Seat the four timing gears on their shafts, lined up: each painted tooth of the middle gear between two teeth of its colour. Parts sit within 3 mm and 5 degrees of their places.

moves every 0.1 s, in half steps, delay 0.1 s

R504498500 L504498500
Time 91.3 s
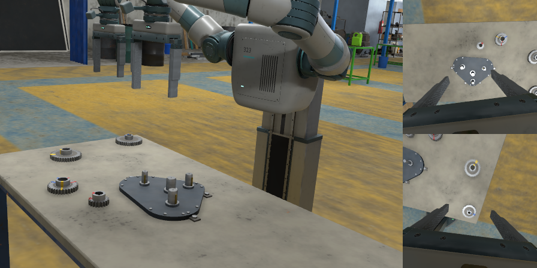C515 R424564660500600500426500567128e445474740 L477556538500600500426500568128e562502532

R505500511 L513498495
R509506529500502500497 L528498487
R513516562 L553498472500498500500
R520526595500504500497 L581498455
R524532615 L598498446500496502500
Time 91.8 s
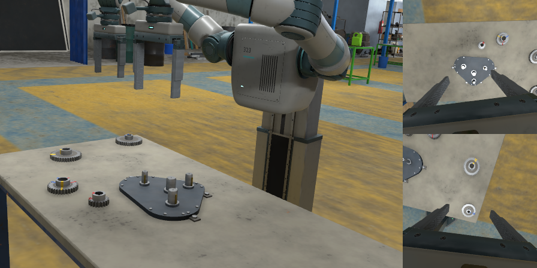C515 R425565664500600500427500568125e446476744 L480556537500600500426500568128e564502531

R525532619500504500500e528578616 L603498443
R526532613e541558603 L601498443500496500500
R524534611502504500500e557524585 L601498441
R524536615504504500500e572504580 L603500439500496498500
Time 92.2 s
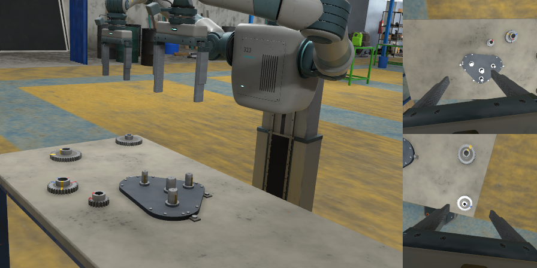C515 R428570681500600499428501569122e450488763 L495555528499600500425500566128e579503524

R525536621504504500495e586492578 L607498437
R527538636502506500500e602484578 L618498432500496500500
R530542650502506500496e617478575 L629498427500496500500
R530546654502506500500e621476570 L639498423500494500500
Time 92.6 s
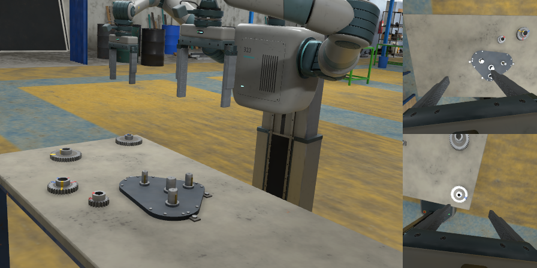C515 R431576699500600499429501571117e464488777 L511556518500600500424500565128e595505519

R530550648502506500496 L644498419
R527552622502508500500 L644500417500494498500
R523552589502508500496 L644500415e613520500
R514552538502510500500 L642500417500496498500e610518506
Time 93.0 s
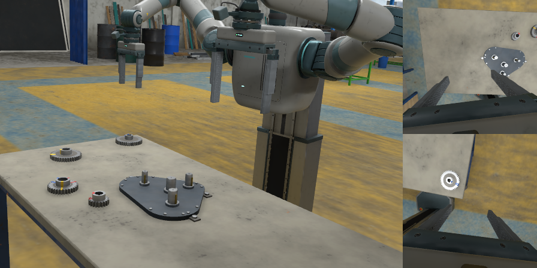C515 R436585724500600499432501574105e484485788 L535555504499600500422500562128e619509517

R504548486504510500497 L637500420500496500500e604516509
R496544429502508500500 L624498429500496500500
R488538386502508500497 L605498439500496500500
R484532355 L581500455
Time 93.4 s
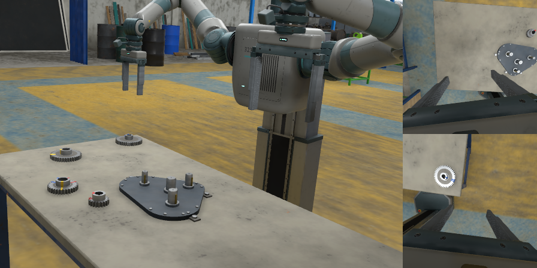C515 R437592723500600500436500577102e480487787 L553555492499600500421499561128e632511518

R481528343500506500497 L558500468
R483522359498506500500 L534498482
R488516386498506502500
R492510411
